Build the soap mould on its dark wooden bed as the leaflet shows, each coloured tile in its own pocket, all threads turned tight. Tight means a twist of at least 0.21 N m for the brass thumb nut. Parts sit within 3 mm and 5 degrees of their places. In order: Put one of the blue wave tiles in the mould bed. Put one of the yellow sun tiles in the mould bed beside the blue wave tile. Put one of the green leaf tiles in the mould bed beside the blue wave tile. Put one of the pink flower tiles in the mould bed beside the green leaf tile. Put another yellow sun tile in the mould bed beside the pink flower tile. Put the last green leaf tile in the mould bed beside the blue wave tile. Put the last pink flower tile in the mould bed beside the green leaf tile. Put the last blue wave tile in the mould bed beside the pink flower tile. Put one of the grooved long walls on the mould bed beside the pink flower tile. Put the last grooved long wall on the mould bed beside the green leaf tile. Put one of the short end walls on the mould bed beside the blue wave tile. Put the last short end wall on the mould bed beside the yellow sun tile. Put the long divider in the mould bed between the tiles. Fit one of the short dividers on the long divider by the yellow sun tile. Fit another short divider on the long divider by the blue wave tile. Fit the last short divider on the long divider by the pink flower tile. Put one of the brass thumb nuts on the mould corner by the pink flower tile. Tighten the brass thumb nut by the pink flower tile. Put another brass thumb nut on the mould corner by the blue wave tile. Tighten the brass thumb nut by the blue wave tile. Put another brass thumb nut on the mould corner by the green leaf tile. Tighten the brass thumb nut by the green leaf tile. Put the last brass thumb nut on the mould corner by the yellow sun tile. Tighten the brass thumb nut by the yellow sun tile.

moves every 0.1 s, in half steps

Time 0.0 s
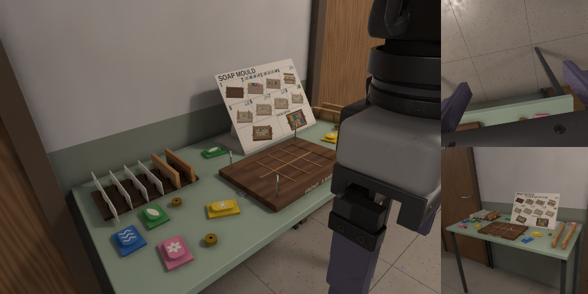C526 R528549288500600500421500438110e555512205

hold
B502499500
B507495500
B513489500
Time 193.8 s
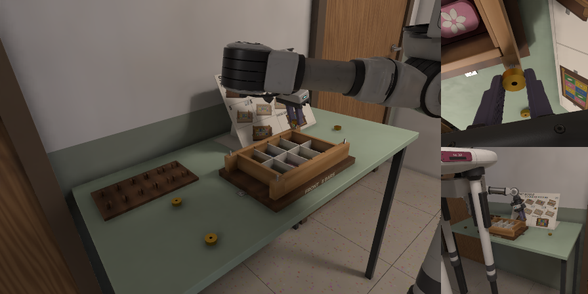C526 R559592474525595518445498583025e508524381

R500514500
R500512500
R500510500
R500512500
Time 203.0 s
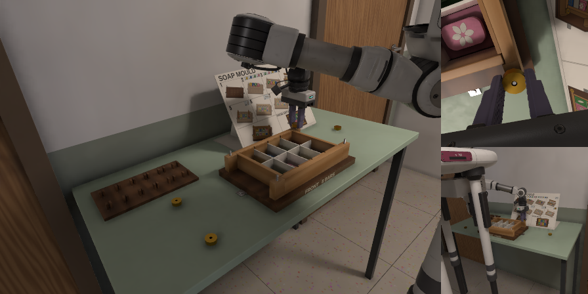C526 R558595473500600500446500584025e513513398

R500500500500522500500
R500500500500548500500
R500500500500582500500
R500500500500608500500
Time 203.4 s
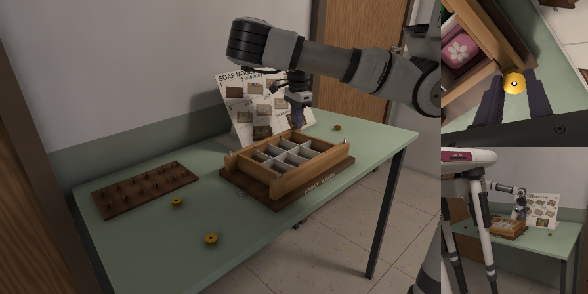C526 R558595473500600500486500599025e512514398

R500500500500620500500
R500500500500622500500
R500500500501624502500
R500500500501624502500
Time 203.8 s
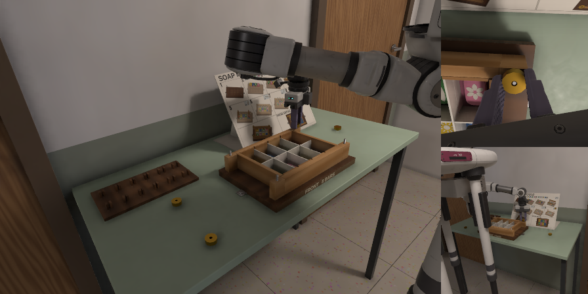C526 R558595473500600500560500580025e511518398

R501500502500624500500e495522498
R501500502500624500500
R501500502502624499500
R501500502502624499500
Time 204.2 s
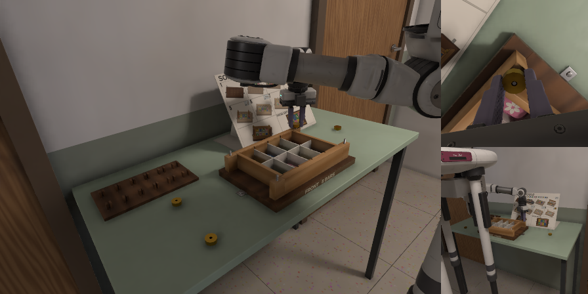C526 R558595473501600500600499492025e510522397

R501500502501624502500
R501500502502624499500
R503500501502622499500
R503500501503622501500
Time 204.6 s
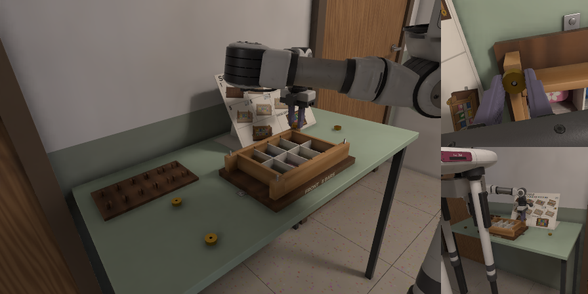C526 R558595473500600500557500418025e510525397

R503500501500624500500
R503500501500624500500
R503500501502624499500
R503500501502624499500
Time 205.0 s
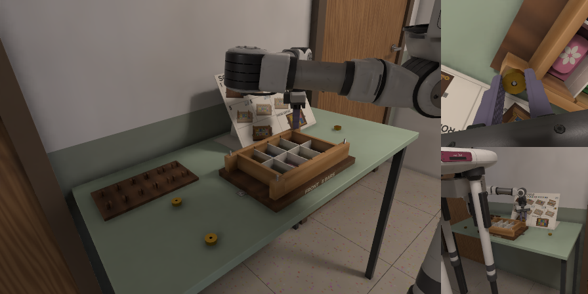C526 R558595473501600500471500404025e509527397

R502500499503624501500
R502500499503624501500
R502500499500624500500
R502502499500624500500
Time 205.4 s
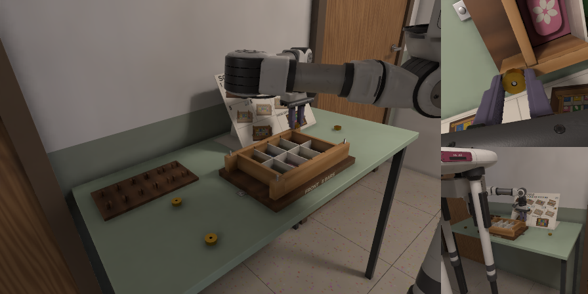C526 R558595473500600500412501453025e509529397

R502502499500624500500
R502502499500616500510
R501502497500572500500
R501500497500516500500e499508498
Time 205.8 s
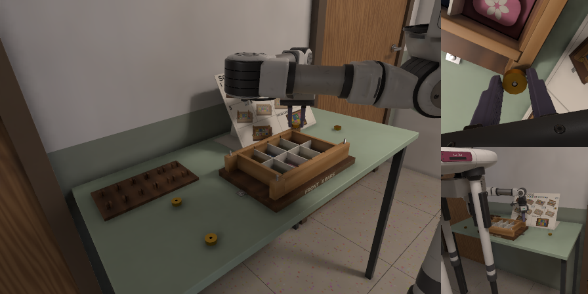C526 R558595473501600500404501527035e509531397

R500500500500452500500
R500500500500404500500
R500500500500380500500
R500500500500376500500
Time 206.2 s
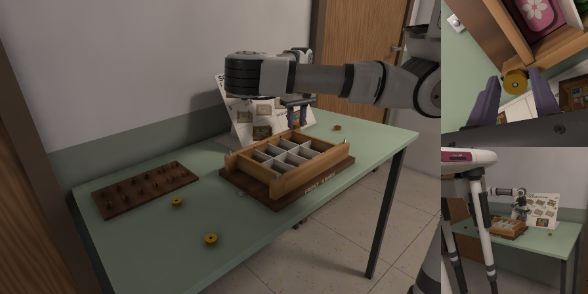C526 R558595473500600501408501460035e509530397

R500500500499376498500e501498502
R500500500499376498500
R500500500500376500500
R500500500500376500500
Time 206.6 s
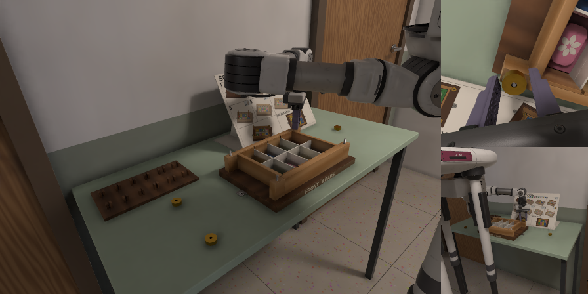C526 R558595473500600500474500403035e509528397

R501500502500378500500
R498500501499378498500
R500500500499376498500
R500500500500376500500e499496498
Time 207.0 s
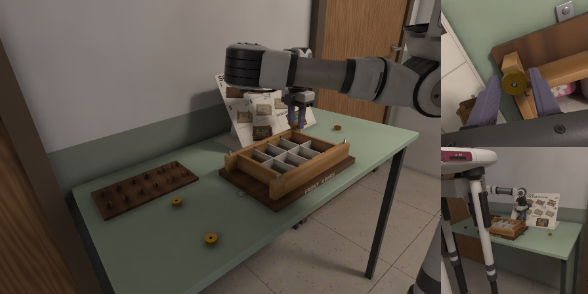C526 R558595473501600500559500419035e510526397

R500500500500376500500
R500500500500376500500
R500500500500376500500
R500498500500378500500
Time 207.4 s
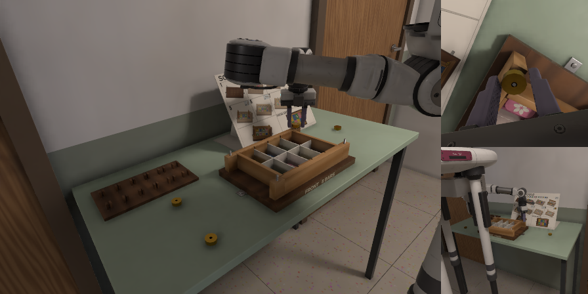C526 R558595473500600500600500496035e510524397

R500500500500376500500
R500500500500376500500
R500500500500376500500
R502500499501378497500
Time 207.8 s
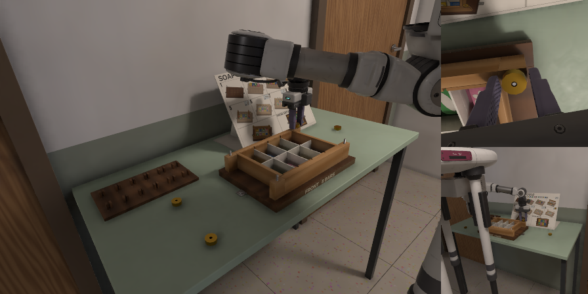C526 R558595473500600500565500576035e511520398

R501500502502378499500
R500500500500376500500
R500500500499376498500e505486502
R500500500499382498478
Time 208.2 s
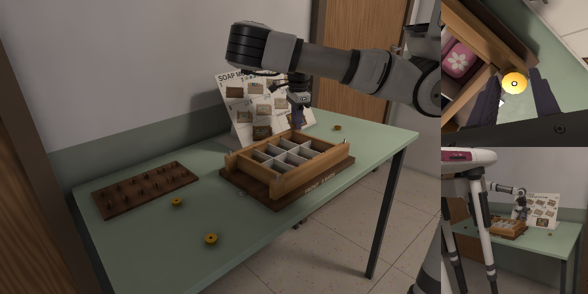C526 R558595473501600501482500598035e512516398

R500500500500410500500
R500498500500442500500
R500500500500472500500
hold
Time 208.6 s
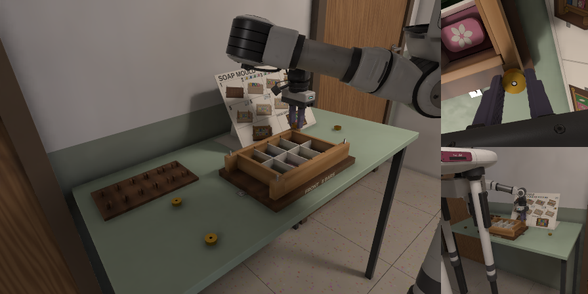C526 R558595473500600501448499585026e512514398

hold
hold
hold
R500500500500522500500
R500500500500548500500
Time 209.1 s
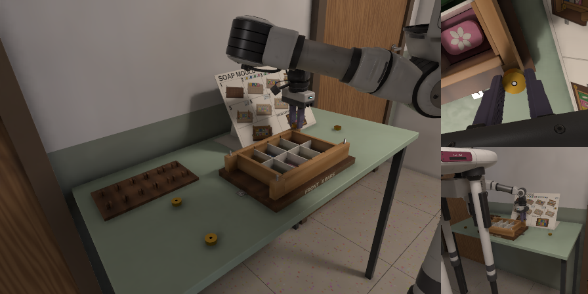C526 R558595473500600501453500588025e512514398

R500500500500580500500
R500500500500606500500
R500500500500620500500e493528499
R500502500501624502500
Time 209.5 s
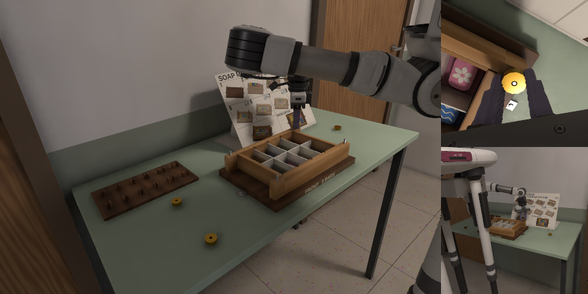C526 R558595473501600500532499595025e511518397

R500502500501624502500
R500502500501624502500
R501502502501624502500
R501502502501624502500
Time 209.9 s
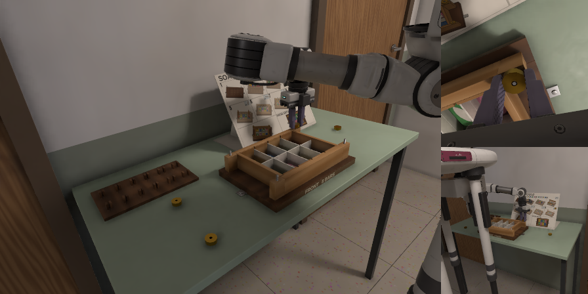C526 R558595473500600500594499534025e510521397

R501502502500622500500
R501502502500622500500
R501502502500624500500
R501502502501624502500
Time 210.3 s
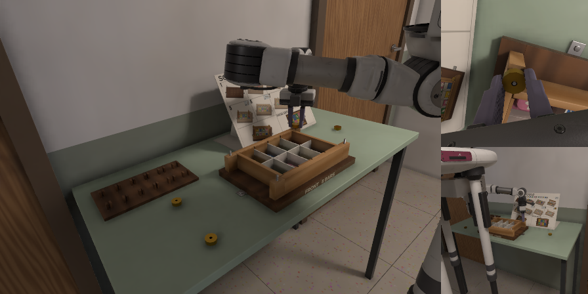C526 R558595473501600500586499448025e510524397

R501502502503624501500
R503502501502624499500e498522501
R503502501500624500500
R503502501500624500500
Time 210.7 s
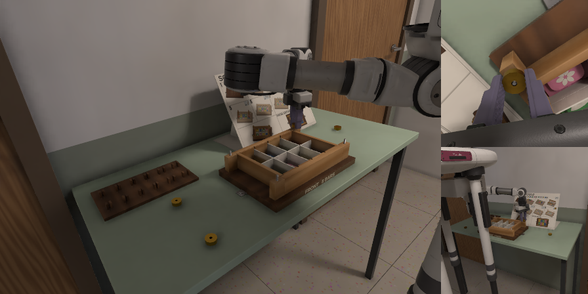C526 R558595473501600500513500401025e509527397

R503502501500624500500
R503502501503624501500
R502502499503624501500
R502502499500624500500
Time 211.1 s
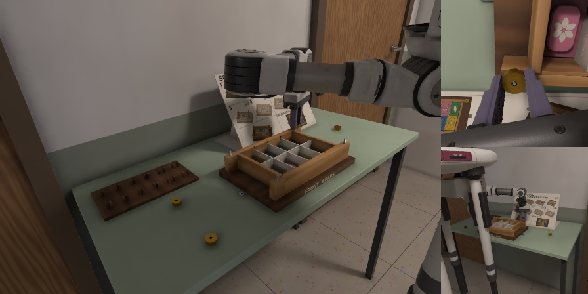C526 R558595473500600500439501421025e509529397

R502502499500624500500
R502502499500624500500
R502502499500624500500
R502502499501614502510
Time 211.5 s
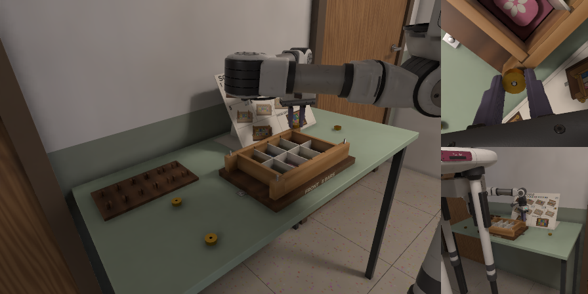C526 R558595473501600500400501498025e509530397

R501502497501572502500
R501502497500518500500
R500500500500452500500e499504498
R500500500500402500500
